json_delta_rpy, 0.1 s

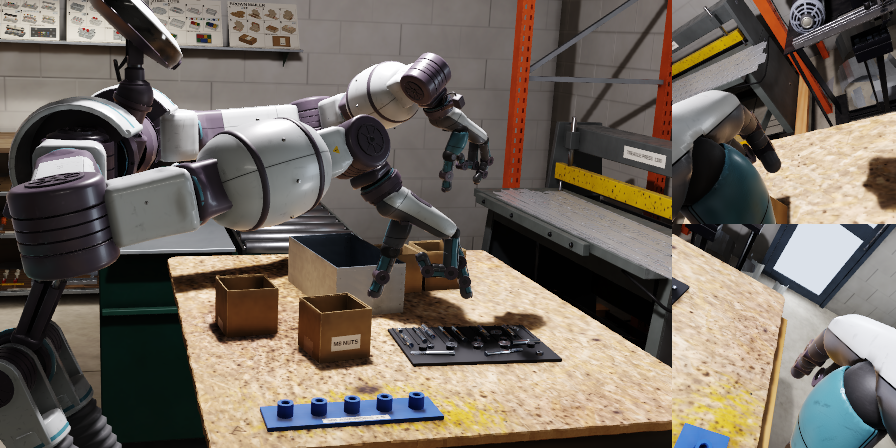R 634 -389 224, 1 0 -100, 100 6 1, 85, tips 21 -14 152, 22 129 153, 8 54 93. L 780 200 298, 0 0 -100, -79 -61 0, 49, tips 22 -6 153, 23 -96 143, 8 -55 93. Base. Camera 482 -1726 615, 1 98 -21, 100 0 4

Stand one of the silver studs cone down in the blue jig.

{"right": {"position": {"x": -4.7, "y": -9.4, "z": -0.7}, "rotation": {"roll": 0.2, "pitch": -0.1, "yaw": -1.1}, "grip": 0.71}, "left": {"position": {"x": 3.2, "y": -21.8, "z": -14.1}, "rotation": {"roll": 0.1, "pitch": 0.0, "yaw": 5.5}, "grip": 0.32, "thumb": {"thumb_x": 0.0, "thumb_y": -2.5, "thumb_z": -4.2}, "index": {"index_x": 0.0, "index_y": 3.5, "index_z": -0.2}}}
